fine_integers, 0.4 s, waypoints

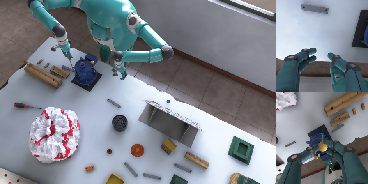R 445 -47 326, 1 0 -100, -43 -90 0, 15, tips 0 -16 145, 12 17 147, -12 15 146. L 319 264 152, 1 -1 -100, 0 -100 1, 29, tips 0 24 145, 12 -23 146, -12 -23 146. Base. Camera 1022 740 1529, -42 -19 -89, -48 88 4
44484,-4705,32616,30629,-6908,129,1471,0,-1587,14525,1152,1674,14683,-1152,1516,14628,31948,26366,15199,31301,70,112,2914,0,2371,14540,1152,-2255,14623,-1151,-2252,14637,0,0,0

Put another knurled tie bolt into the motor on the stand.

44461,-4850,31767,30663,-7035,-84,54,0,-104,13927,1152,287,14192,-1151,544,14299,31945,26362,15188,31302,72,107,2962,0,2369,14522,1152,-2297,14616,-1152,-2294,14632,-6,-9,0
